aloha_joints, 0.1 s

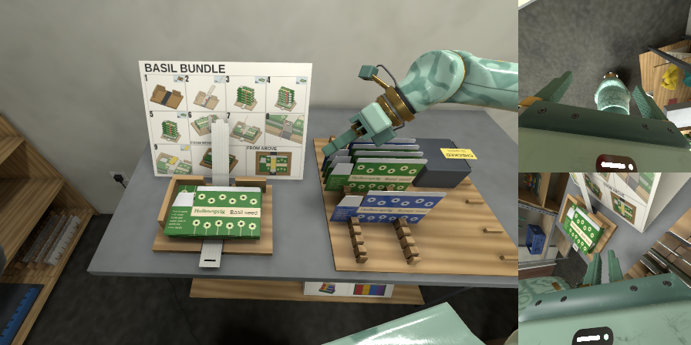R joints 103 76 -106 113 -76 60 -21, 442 -256 186, 17 64 -75, 52 -70 -48, 13. L joints 66 8 78 95 60 141 70, 309 585 101, -6 -5 -100, 67 -74 0, 110. Torso joints 355. Base. Head -15 50. Camera 134 -20 537, 62 -17 -77, -26 -97 0
[1.156, 0.147, 1.363, 1.661, 1.054, 2.469, 1.216, 1.00, 1.793, 1.322, -1.841, 1.971, -1.332, 1.041, -0.367, 0.12, 0.355, 0.000, 0.000, 0.000, -0.262, 0.872]

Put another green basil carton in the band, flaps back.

[1.155, 0.147, 1.362, 1.662, 1.055, 2.468, 1.216, 1.00, 1.777, 1.443, -1.787, 1.890, -1.242, 1.162, -0.872, 0.12, 0.355, 0.000, 0.000, 0.000, -0.260, 0.872]
